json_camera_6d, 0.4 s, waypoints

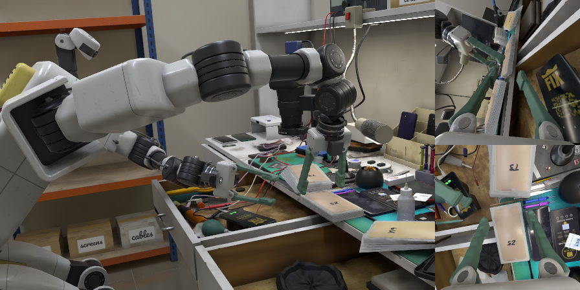R 269 102 1174, -2 85 52, 96 -13 25, 93. L 144 121 1219, 88 17 -44, -12 98 14, 48. Camera 409, -8 -97 -21
{"right": {"position": [0.269, 0.102, 1.174], "rotation": [-0.279, -0.503, 0.818, 0.960, -0.132, 0.246], "gripper": 0.093}, "left": {"position": [0.144, 0.121, 1.219], "rotation": [-0.457, 0.067, -0.887, -0.120, 0.983, 0.136], "gripper": 0.048}}

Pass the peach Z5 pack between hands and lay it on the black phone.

{"right": {"position": [0.269, 0.120, 1.178], "rotation": [-0.301, -0.500, 0.812, 0.953, -0.137, 0.269], "gripper": 0.093}, "left": {"position": [0.144, 0.121, 1.218], "rotation": [-0.457, 0.067, -0.887, -0.120, 0.983, 0.136], "gripper": 0.048}}
